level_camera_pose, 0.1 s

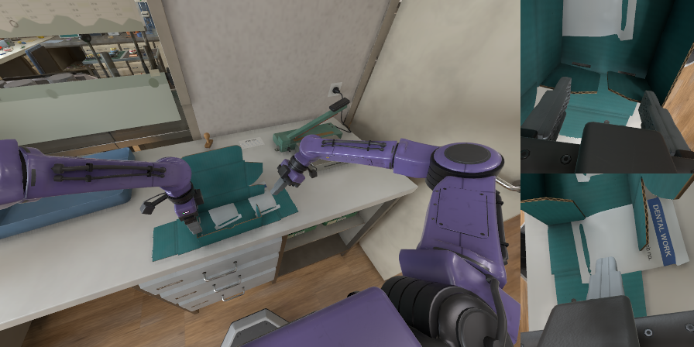R 56 539 418, -54 81 -23, -37 1 93, 0. L -212 514 291, 0 100 0, 37 0 -93, 78. Base. Camera 598, 0 72 69, 100 0 0
R514635355446581477463501593000 L447629323500600500537500407078 B500500500

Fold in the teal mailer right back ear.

R519636369435571473463501593001 L447631323501600498537498407078
